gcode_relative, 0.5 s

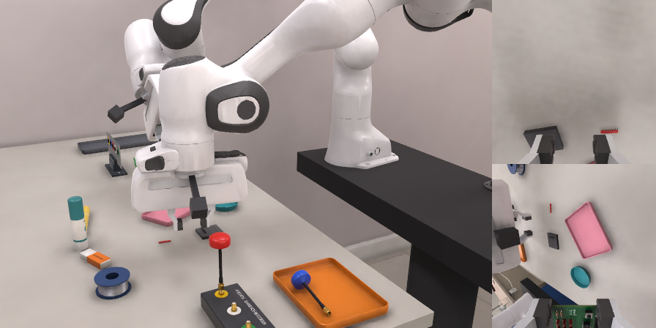R 656 -190 146, -1 64 -77, 0 -77 -64, 39. L 674 48 52, 0 0 -100, 99 -14 0, 33. Camera 886 810 425, -37 -87 -32, -92 39 -1

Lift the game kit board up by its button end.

T1 G91 G1 X0.4 Y-0.3 Z-0.1 A0.0 B0.0 C0.0 S28.7
T2 G91 G1 X35.8 Y-43.4 Z-3.8 A0.0 B0.4 C1.4 S33.4
